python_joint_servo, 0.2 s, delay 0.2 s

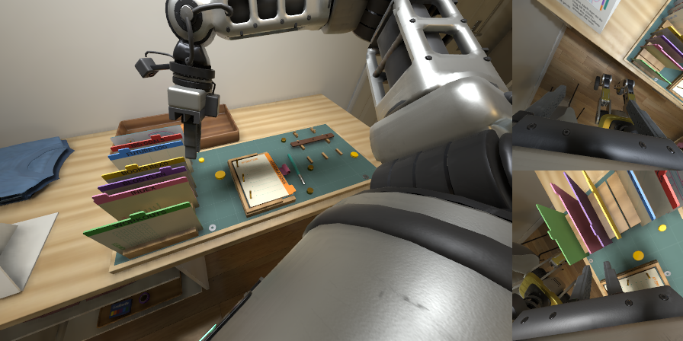R joints 121 48 -113 110 -55 72 3, 390 -134 195, -9 33 -94, 76 -59 -28, 23. L joints 157 56 -115 111 135 -107 54, 298 248 364, 0 0 -100, 0 -100 0, 110. Torso joints 355. Base. Head -41 48. Camera 99 -52 427, 51 -45 -74, -66 -75 0
right.servo_j([2.117, 0.843, -1.969, 1.924, -0.961, 1.250, 0.052])
right.gripper.move(0.023)
left.servo_j([2.740, 0.979, -2.010, 1.946, 2.350, -1.876, 0.946])
left.gripper.move(0.110)
torso.move(0.355)
base.move(0.000, 0.000, 0.000)
head.move(-0.722, 0.830)

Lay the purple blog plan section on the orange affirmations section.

right.servo_j([2.117, 0.435, -1.973, 1.710, -1.065, 1.341, -0.040])
left.servo_j([2.740, 0.978, -2.009, 1.943, 2.351, -1.876, 0.945])
